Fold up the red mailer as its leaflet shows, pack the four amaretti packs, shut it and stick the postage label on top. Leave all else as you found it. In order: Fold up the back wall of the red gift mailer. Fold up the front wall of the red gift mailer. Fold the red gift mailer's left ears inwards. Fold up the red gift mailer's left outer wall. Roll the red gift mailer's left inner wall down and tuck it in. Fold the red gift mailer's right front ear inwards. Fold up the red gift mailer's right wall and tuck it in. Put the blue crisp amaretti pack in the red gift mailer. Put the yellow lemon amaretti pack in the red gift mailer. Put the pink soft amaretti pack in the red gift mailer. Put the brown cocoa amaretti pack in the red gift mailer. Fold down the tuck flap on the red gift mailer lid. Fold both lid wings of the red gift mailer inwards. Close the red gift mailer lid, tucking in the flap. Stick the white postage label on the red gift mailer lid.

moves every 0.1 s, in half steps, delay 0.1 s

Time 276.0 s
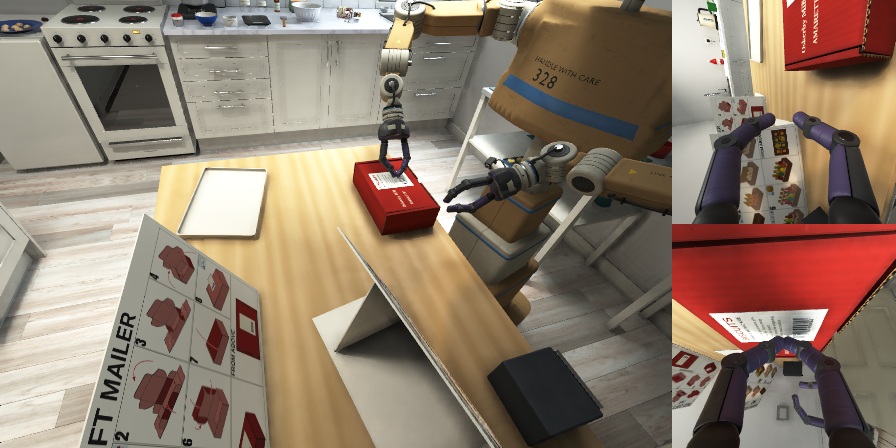C544 R553628442513577437598500520000t500494645i500504647e560551535 L575614393413549492548586514020t500519646i500482647e670571348

R512526502
R502520500
R502510502t500514493
R502494502
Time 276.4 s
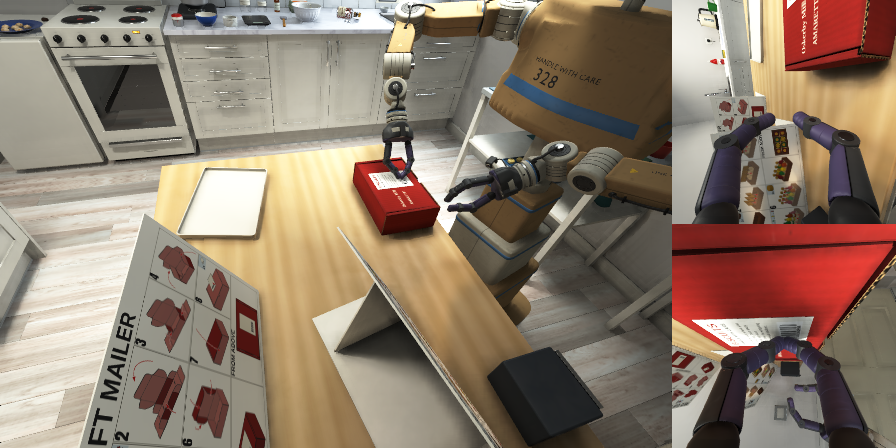C544 R555630443513576436598501520000t500494645i500504646e560553536 L576614393413549492548587514020t500519646i500482647e670570348

R507480503
R523478507
R538494513
R530514510
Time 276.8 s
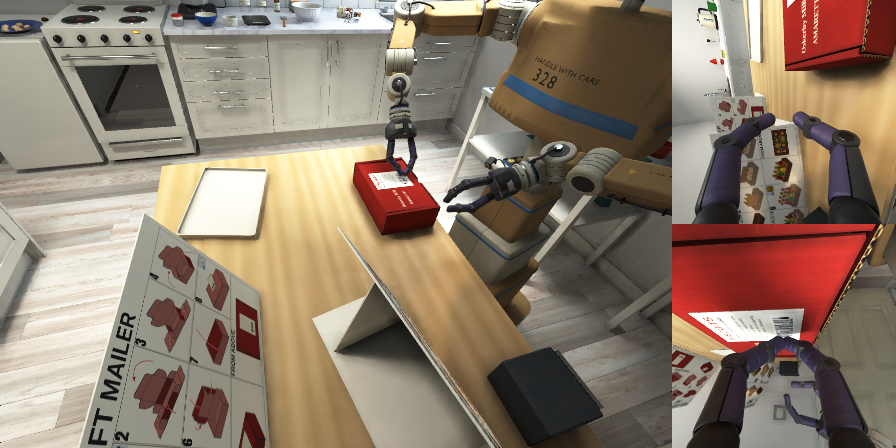C544 R558628444513576437598500520000t500494645i500504646e560551538 L575614393413549492548587514020t500519646i500482647e670571348

R512526502
R502520500
R502508502
R502482502
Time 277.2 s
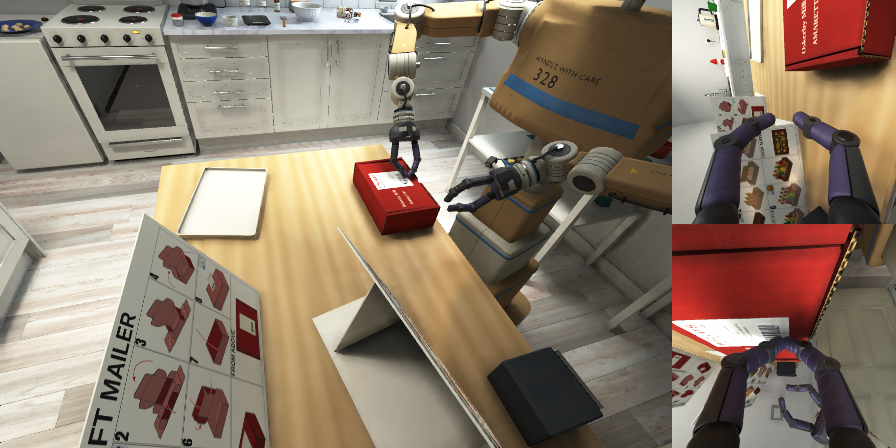C544 R560630444513576436598501520000t500494645i500504646e561553539 L576614393413549492548587514020t500519646i500482647e670570348

R502458502
R500460500
R504482501
hold
